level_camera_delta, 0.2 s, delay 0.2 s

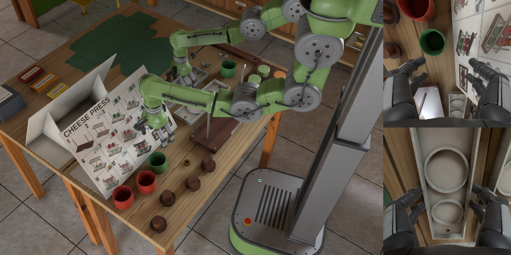R -43 1186 1255, 0 100 0, 77 0 -63, 87, tips 18 -51 147, 18 51 147, -18 51 147, -18 -51 147. L -126 1085 876, 0 100 1, -73 0 68, 84, tips 18 50 146, 18 -50 147, -18 -50 147, -18 49 147. Base. Camera 1203, 0 76 65, 100 0 0

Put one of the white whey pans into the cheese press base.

R504479495500500500484t500522498i500463495m500463495r500538494 L500500500500500500501t500500500i500500500m500500500r500500500 B500500500
